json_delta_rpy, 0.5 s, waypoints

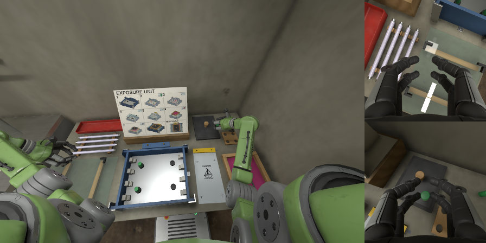R 592 -275 133, 63 28 -72, 41 -91 1, 16, tips 18 -16 147, 18 16 147, -18 17 147, -18 -17 147. L 413 542 170, 15 -40 -91, -93 -36 0, 25, tips 18 21 146, 18 -20 146, -18 -20 146, -18 20 146. Base. Camera 109 -5 767, 63 -5 -78, -8 -100 0

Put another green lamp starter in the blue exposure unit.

{"right": {"position": {"x": -49.4, "y": 110.5, "z": 19.0}, "rotation": {"roll": 0.4, "pitch": 0.1, "yaw": 18.0}, "thumb": {"thumb_x": 0.0, "thumb_y": -0.2, "thumb_z": -0.1}, "index": {"index_x": 0.0, "index_y": 0.3, "index_z": 0.1}, "middle": {"middle_x": 0.0, "middle_y": -4.0, "middle_z": -1.8}, "ring": {"ring_x": 0.0, "ring_y": 4.2, "ring_z": -2.0}}, "left": {"position": {"x": -0.1, "y": -0.1, "z": 0.2}, "thumb": {"thumb_x": 0.0, "thumb_y": 0.2, "thumb_z": 0.1}, "index": {"index_x": 0.0, "index_y": -0.4, "index_z": 0.1}, "middle": {"middle_x": 0.0, "middle_y": -0.3, "middle_z": 0.1}, "ring": {"ring_x": 0.0, "ring_y": 0.4, "ring_z": 0.1}}}
